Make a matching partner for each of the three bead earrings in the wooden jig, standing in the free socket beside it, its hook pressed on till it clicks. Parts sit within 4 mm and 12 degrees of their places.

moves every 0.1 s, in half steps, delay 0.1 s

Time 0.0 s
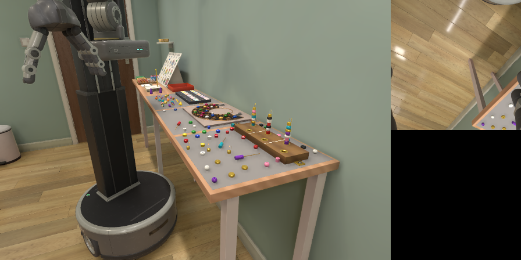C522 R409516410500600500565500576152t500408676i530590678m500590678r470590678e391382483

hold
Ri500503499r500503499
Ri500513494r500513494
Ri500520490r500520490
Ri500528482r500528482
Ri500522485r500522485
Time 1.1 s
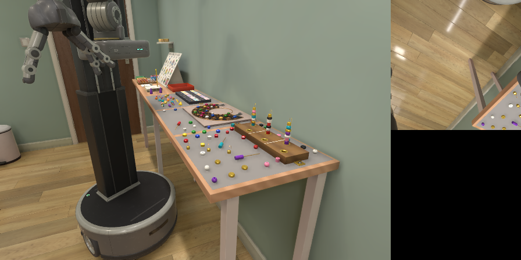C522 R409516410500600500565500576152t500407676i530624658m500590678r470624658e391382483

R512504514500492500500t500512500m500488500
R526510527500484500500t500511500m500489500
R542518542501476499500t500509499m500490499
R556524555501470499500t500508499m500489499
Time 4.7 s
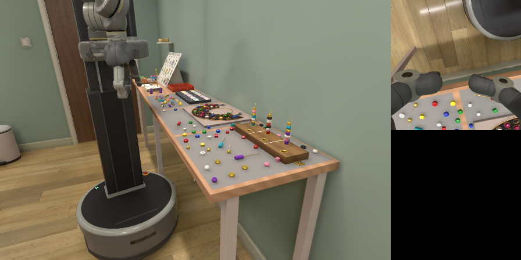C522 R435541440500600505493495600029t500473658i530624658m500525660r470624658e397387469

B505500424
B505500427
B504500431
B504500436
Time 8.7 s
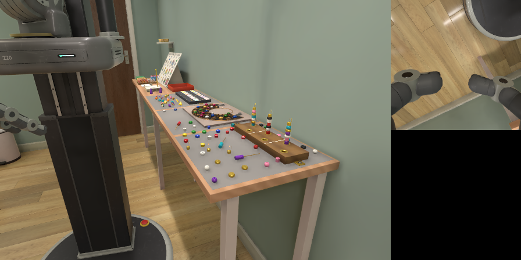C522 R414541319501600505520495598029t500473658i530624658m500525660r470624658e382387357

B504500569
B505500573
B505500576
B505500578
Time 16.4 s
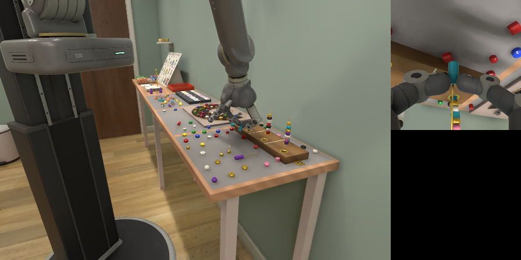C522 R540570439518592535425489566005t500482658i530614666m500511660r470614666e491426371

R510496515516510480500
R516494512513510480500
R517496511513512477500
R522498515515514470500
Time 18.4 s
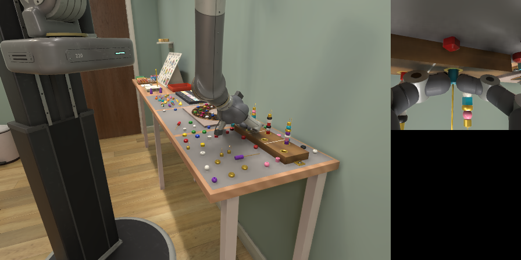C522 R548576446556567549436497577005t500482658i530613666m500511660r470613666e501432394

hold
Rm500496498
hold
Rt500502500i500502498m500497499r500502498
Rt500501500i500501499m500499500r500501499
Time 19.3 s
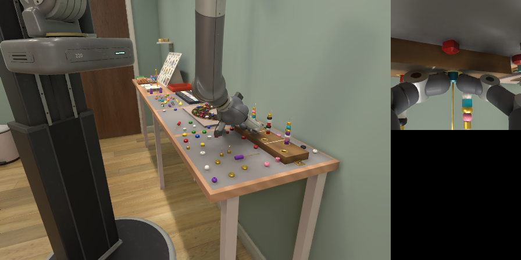C522 R548576446556567549436497577006t500481658i530612667m500511660r470612667e501433394

Rt500492500i500508493m500513500r500508493
Ri500509493r500509493
Rt500498500i500507494m500505500r500507494
Ri500505496r500505496
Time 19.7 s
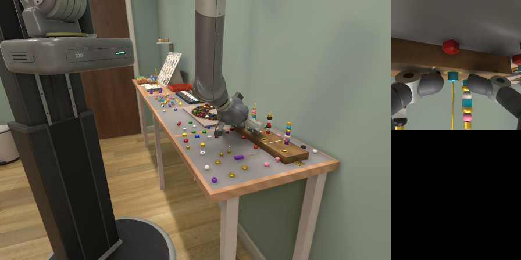C522 R548576446556567549436497577026t500473658i530620661m500523660r470620661e501433394

hold
Ri500504496r500504496
Ri500503497r500503497
Ri500503497
R499498499r500504497
R493490496497502503500i500504496
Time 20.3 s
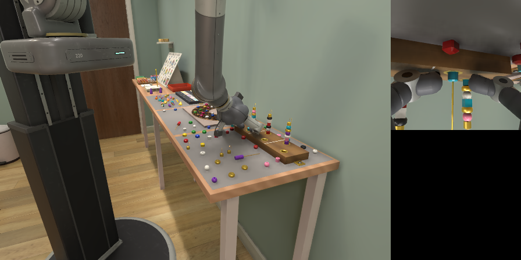C522 R548576446556567549436497577029t500473658i530622659m500525660r470622660e501433394

R483480492492502506500r500503497
R465472479479500513500r500501499
R455468463468500519500
R452474449461502524500i500503497
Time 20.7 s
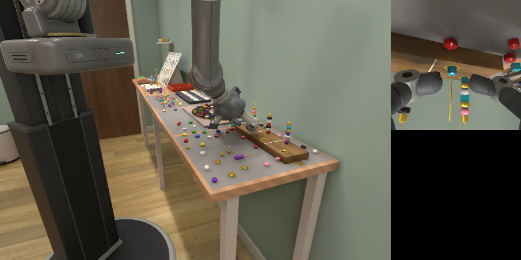C522 R542571442551576541437501578029t500473658i530622659m500525660r470625656e498424399

R453486437461502527500
R452498425463500528500
R452506414464498532500i500505496
R453512410471498534500
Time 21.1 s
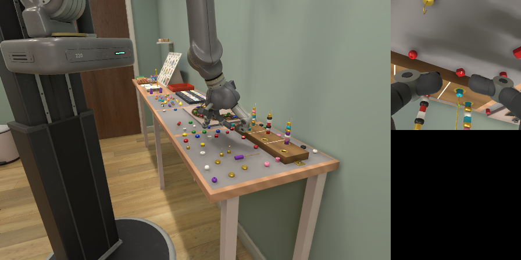C522 R531570427534592517436509576029t500473658i530621660m500525660r470625656e489410411

R456514407477496533500i500503497
R456516407484496532500
R459516412491496530500
R465520426497496527500e502524398
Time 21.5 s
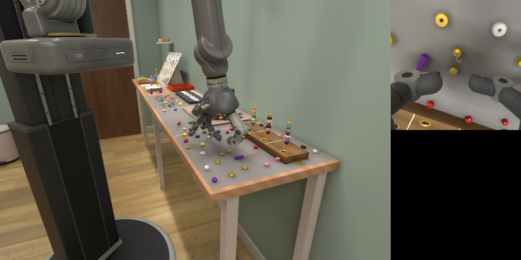C522 R520573407511599504432505573029t500473658i530625657m500525660r470625656e488408402

R473522442498496523500
R483522465499496516500
R492520485
R497512494500500503500
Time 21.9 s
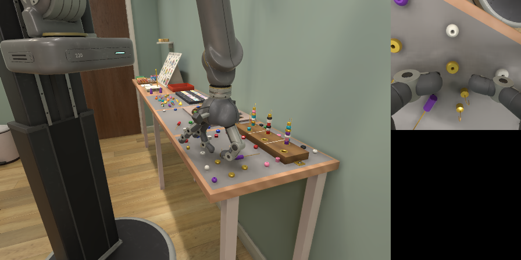C522 R515577396497600504429495571029t500473658i530625657m500525660r470625656e489414384

hold
R500500500
hold
Rt500504500m500496500
R500506500t500505500m500495500
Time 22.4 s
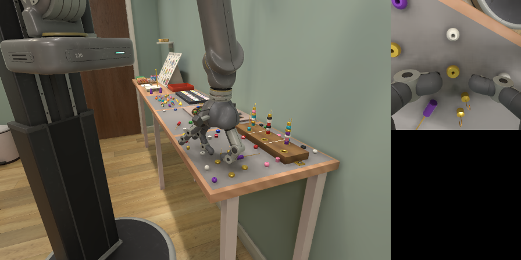C522 R515578396496600504429495571029t500473658i530625657m500525660r470625656e489415383

R500514500t500505500m500495500
R500518500t500504500m500495500
R501518499t500503500m500495500
R501514499t500503500m500495500
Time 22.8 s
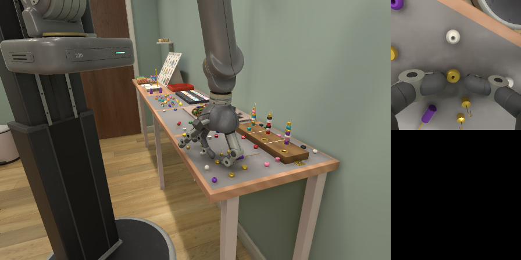C522 R515582396496600504429495571018t500478658i530625657m500519660r470625656e491417384

R500508500t500504500m500495500
Rt500504500m500495500
Rt500504500m500498500
Rt500500498i500498502m500497498r500498502
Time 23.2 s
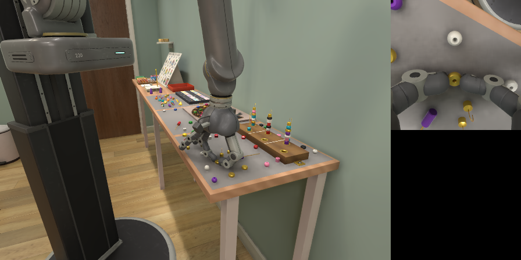C522 R515583396496600504429495571010t500481659i530625657m500514661r470625656e492419384

Rt500500498i500493506r500493506
hold
Rt500503499i500492506m500496498r500493506
Ri500493505r500494505
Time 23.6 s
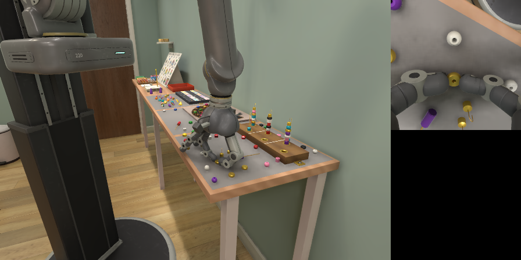C522 R515583396496600504429495571010t500480658i530619662m500514660r470619662e492419384

R500490500500502500500i500493505r500495504
R500478503t500502499r500498502
R509462514500504500500
R519448529499506499500i500498501
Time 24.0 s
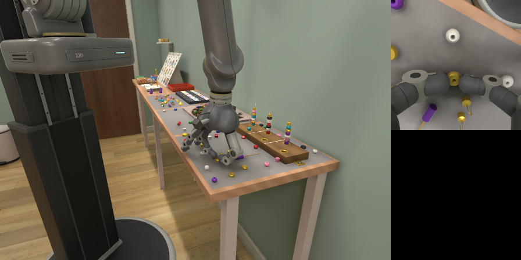C522 R515580397496600504430495572009t500481658i530612667m500513660r470615665e491417384

R531446548499508499500
R542452566500510500500r500501499
R549460573500512500500
R552464576500512500500
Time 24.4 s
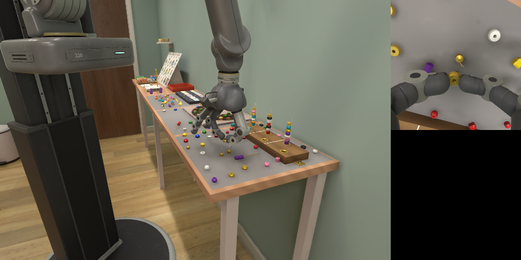C522 R523568408497600503435496576009t500481658i530610668m500513660r470615665e487410389

R551466578500510500500r500498501
R551466578499510499500
R551468578499510499500r500497502e505498554
R551468578500510500500r500496502e506502552
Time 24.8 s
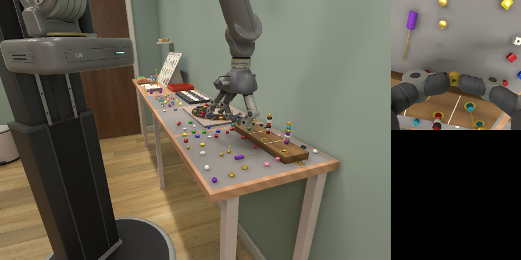C522 R535561425498600503442497582009t500481658i530610668m500513660r470614666e488408399

R549472573500510500500e507506545
R546474568499510499500e508510541
R539482561499508499500e508512535
R530492547500506500500e509514528
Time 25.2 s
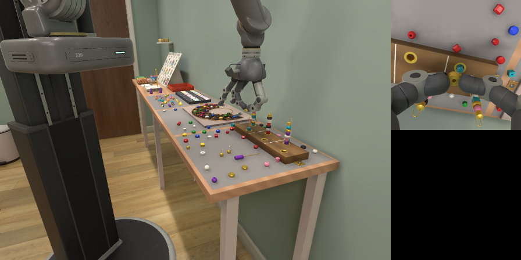C522 R545555441498600502449498586009t500481658i530610668m500513660r470610668e490409410

R518504528e508514518
R509510511501502499500e506512508
R503508503e504506501
Re501502499
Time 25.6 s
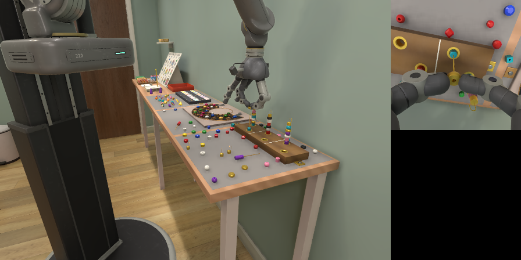C522 R549556447498600502451497587009t500481658i530610668m500513660r470610668e492413415

hold
hold
R499508501
R499516501
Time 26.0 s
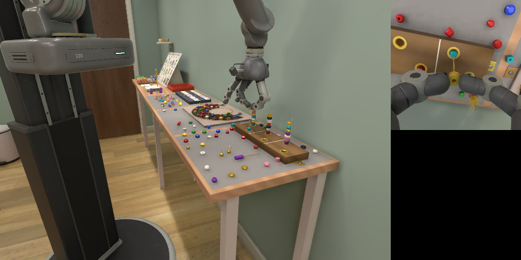C522 R549556447499600502451497587009t500481658i530610667m500513660r470610668e492413414

R500518500
R501514499
R499518499
R499526499
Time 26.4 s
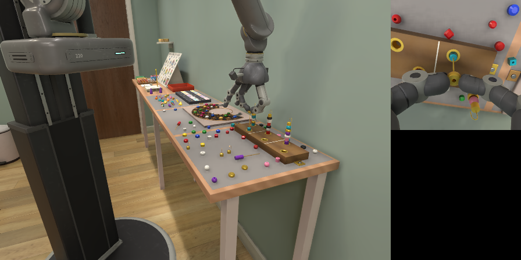C522 R549560447499600502451497587009t500481658i530610667m500513660r470610668e493415415

R500536500
R500540500
R500540500
R501538499
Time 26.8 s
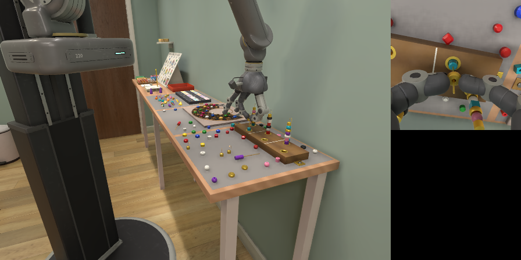C522 R549568447498600502451497587009t500481658i530610668m500513660r470610668e496420416

R499530499
R500518500
R500508500
hold
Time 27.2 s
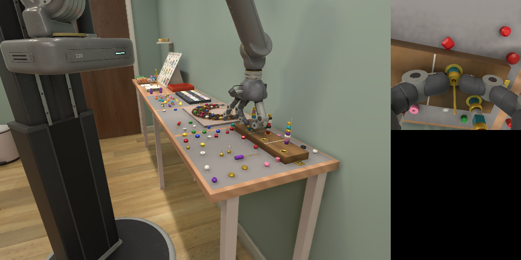C522 R549574447499600502451497587009t500481658i530610668m500513660r470610668e499425416

hold
hold
Rm500497499
Rt500501500m500499500
Rt500499500m500501500
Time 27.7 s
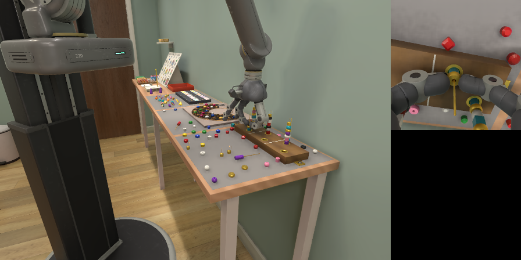C522 R549574447499600502451497587009t500481658i530610668m500513660r470610668e499425416

Rt500498500m500502500
Rt500496500m500504500
Rt500491500i500505497m500510500r500505497
Rt500493500i500510493m500510500r500509494
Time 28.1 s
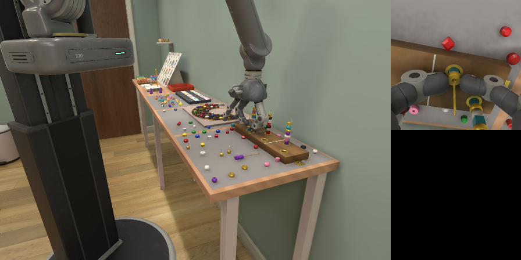C522 R549574447499600502451497587012t500479658i530610667m500515660r470610668e499425416

Ri500511492r500510493
Ri500509493r500509493
Rr500507495
Ri500503497r500505496
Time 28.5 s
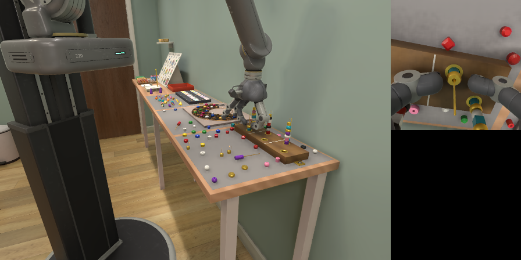C522 R549574447499600502451497587028t500473658i530621660m500524660r470620661e499425416

Ri500502498
hold
R500492500
R500480500
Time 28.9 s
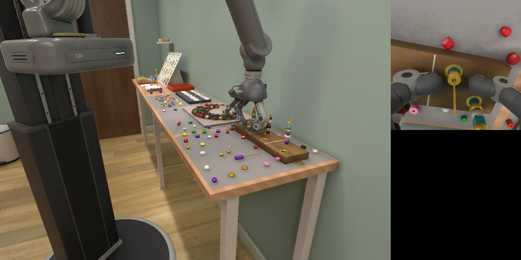C522 R549574447499600502451497587029t500472658i530624657m500525660r470624657e499425416

R500454500
R499430499
R518418484506502500500
R544420462510504498500
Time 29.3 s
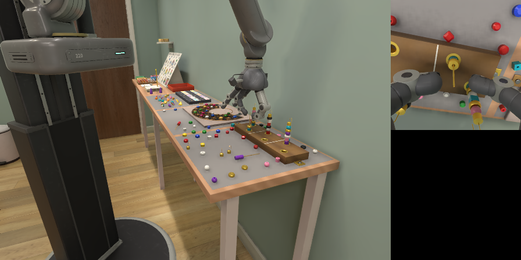C522 R549562446499600503451497587029t500472658i530624657m500525660r470624657e495418415

R569440438513504498500
R584466428515504498500
R592484422515504498500
R595492419515504498500
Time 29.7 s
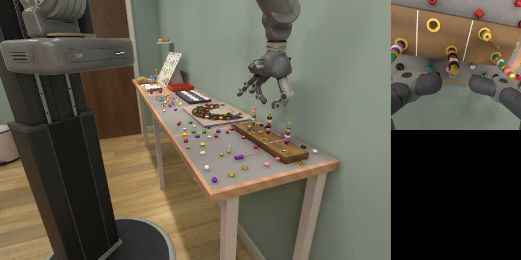C522 R565550433501599513453489588029t500472658i530624657m500525660r470624657e493416400

R594498420514504497500
R592502422514504497500
R584522428514506497500
R573552437513506495500
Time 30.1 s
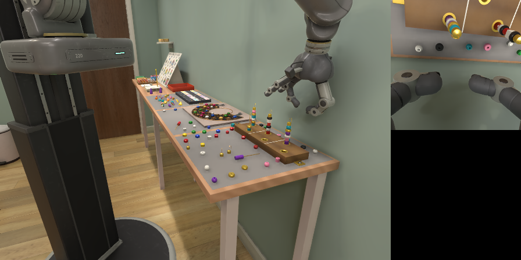C522 R585550416503597523456480587029t500472658i530624657m500525660r470624657e499430387

R547580459510504495500
R519592485
R503586500501502496500
R500570503
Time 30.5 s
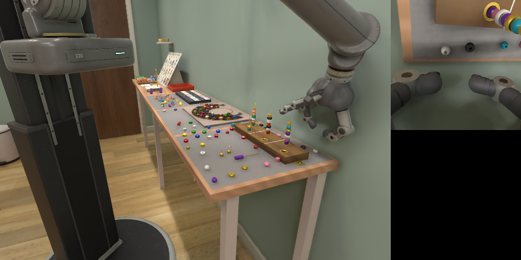C522 R593567408505595529458475587029t500472658i530624657m500525660r470624657e504451382

R500548500
R499530501
R499516501
hold
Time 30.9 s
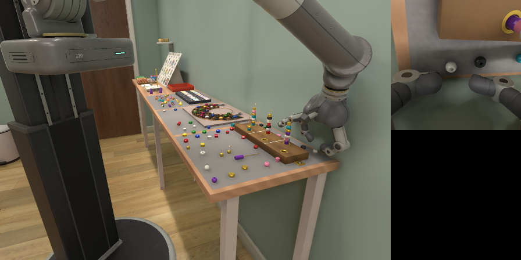C522 R593577409506595529458476587029t500472658i530624657m500525660r470624657e505459382

hold
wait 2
R499506501t500505500m500495500
R499514501
R499520501t500505500m500495500
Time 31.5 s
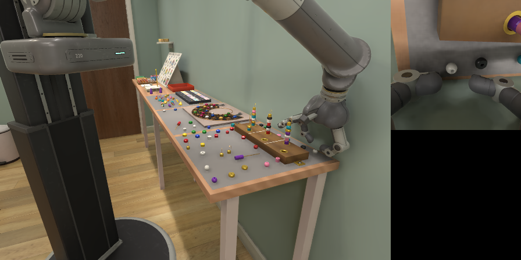C522 R593578409506595529458476587028t500473658i530624657m500524660r470624657e505460382

R499518501t500504500m500495500
R499514501m500495500
R500506500t500503500m500495500
Rt500503500m500495500
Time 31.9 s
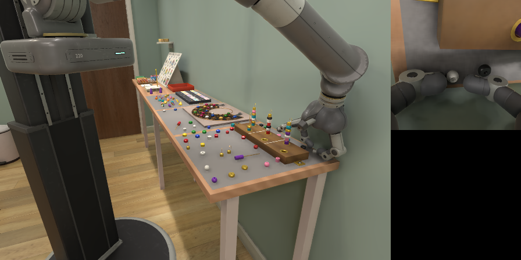C522 R593581409506595529458476587016t500478658i530624657m500518660r470624657e506463382

R500500500t500504500m500495500
Rt500504500m500495500
Rt500505500m500495500
Rt500505500m500495500
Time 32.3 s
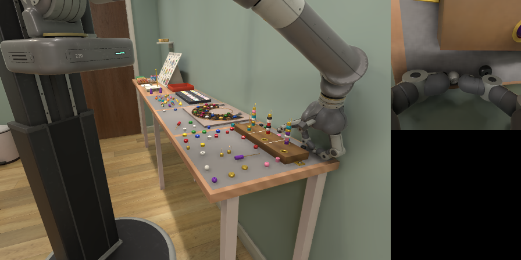C522 R593582409506595529458476587007t500481658i530624657m500512660r470624657e506463382

Rt500501498i500499501m500497498r500498501
Ri500494505r500495504
R500490500i500493506r500493506
R500474500i500492506r500494505
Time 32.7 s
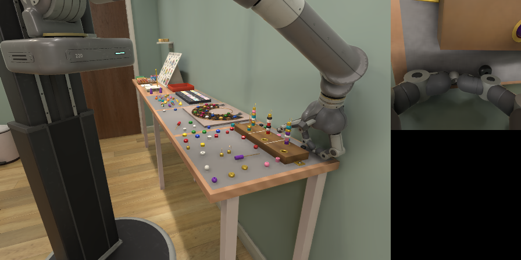C522 R593582409506595529458476587006t500482659i530623658m500511661r470622659e506463382

R499448499i500493506r500493506
R499426499i500493505r500494504
R497408503
R488404510
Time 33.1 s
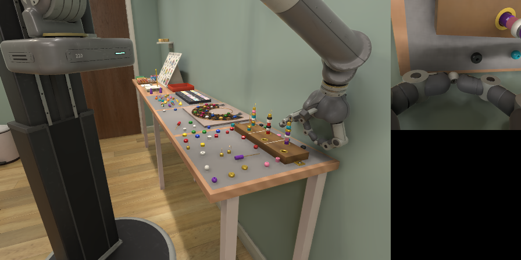C522 R593571409507595529458476588006t500481658i530615665m500511660r470615665e504454381

R468418528499498501500i500499501r500498501
R446438546497498500500e474406514
R430458558
R423472562497500500500
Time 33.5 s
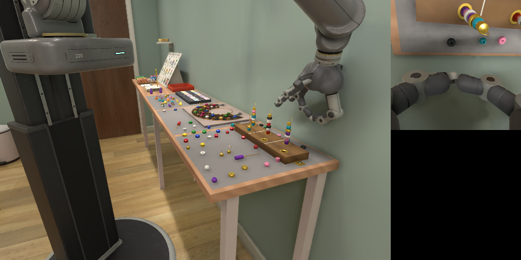C522 R587554415507596528457478587006t500481658i530611667m500511660r470611667e499435382

R422482566497498500500
R422486566497498500500
R422488566497498500500
R422488564497500500500
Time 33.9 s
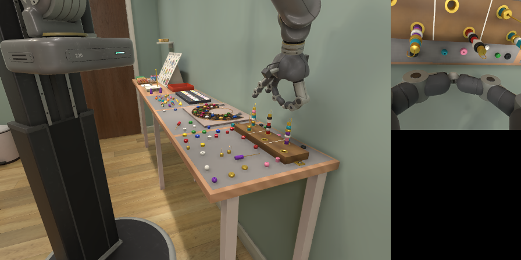C522 R570549429508596526456480588006t500481658i530611668m500511660r470611667e493419387

R426494562497500500500
R430504558499498499500
R448522544
R467534527499500501500
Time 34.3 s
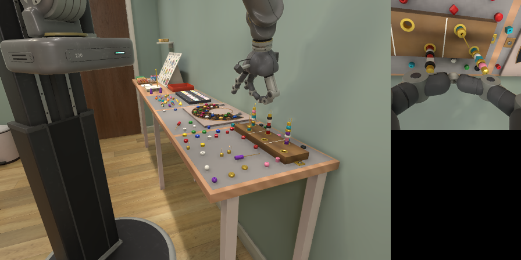C522 R553548443509597524456483588006t500481658i530611668m500511660r470611667e488409395

R485532510499500501500
R496522504
R500510500
hold
